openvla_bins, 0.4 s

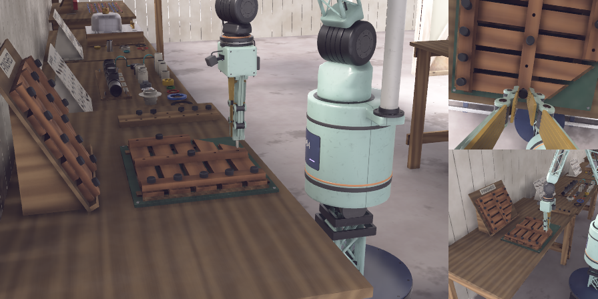R 36 -54 1707, 1 95 33, -23 -31 92, 20. Base. Camera 613, -1 -94 -33

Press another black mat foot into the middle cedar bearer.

127 139 132 128 128 128 0 128 128 128
